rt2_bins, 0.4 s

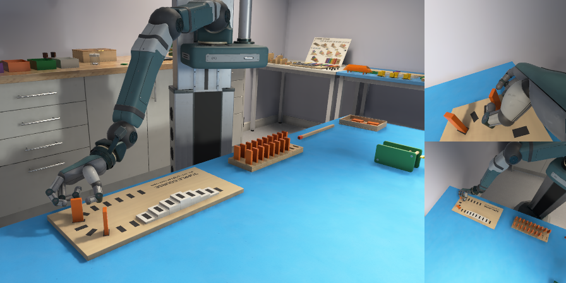R 662 -496 50, 85 -1 -53, -1 -100 1, 22, tips 16 21 107, 17 71 108, 7 44 70. Base. Camera 1411 -435 433, -90 29 -31, 30 95 2

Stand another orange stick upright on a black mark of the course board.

0 128 128 137 128 128 128 195 128 129 127 128 128 128 128 128 129 128 128 128
